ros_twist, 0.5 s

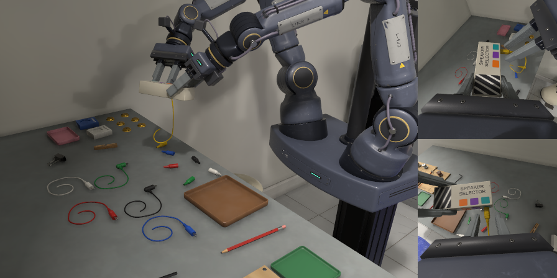R 548 -190 242, 57 45 -69, 61 -80 -2, 34. L 540 -90 255, 57 -46 -68, -77 -58 -26, 56. Camera 907 757 553, -43 -80 -42, -88 47 2

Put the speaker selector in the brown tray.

right_twist: {linear: {x: -0.008, y: -0.007, z: 0.009}, angular: {x: 0.00, y: 0.00, z: 0.00}}
right_gripper: {position: 0.034}
left_twist: {linear: {x: 0.000, y: 0.001, z: -0.001}, angular: {x: 0.00, y: 0.00, z: 0.00}}
left_gripper: {position: 0.046}
